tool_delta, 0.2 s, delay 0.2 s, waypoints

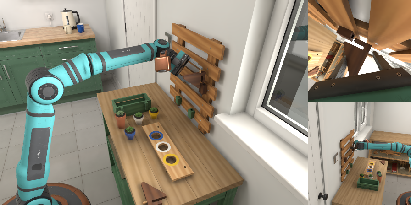R 181 419 887, 67 31 -67, 58 -78 23, 76. Base. Camera 767, 0 54 84, 100 0 0

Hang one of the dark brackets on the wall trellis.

R507499503499498501490 B500500500
